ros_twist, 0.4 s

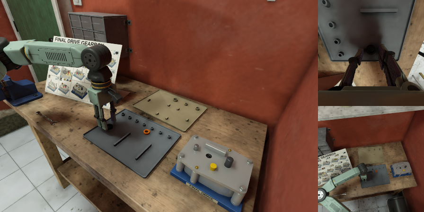R 605 -117 39, 0 -1 -100, -99 13 0, 41. Base. Camera 250 -512 432, 76 37 -54, 46 -89 4

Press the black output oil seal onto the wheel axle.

twist: {linear: {x: 0.001, y: -0.001, z: -0.026}, angular: {x: 0.00, y: 0.00, z: 0.00}}
gripper: {position: 0.041}
cmd_vel: {linear: {x: 0.000, y: 0.000}, angular: {z: 0.000}}
